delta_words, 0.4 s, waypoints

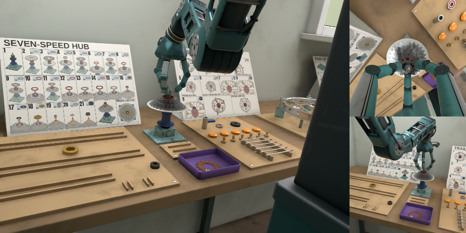R 5 207 899, 4 100 2, 70 -1 -71, 35, tips 0 -24 151, 23 13 152, -23 14 152. Base. Camera 367, 4 32 95, 99 -11 0

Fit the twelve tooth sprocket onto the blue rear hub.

R left 1 down 6 near 1 tipaway 1 close 15t500507497i488493494m512493495
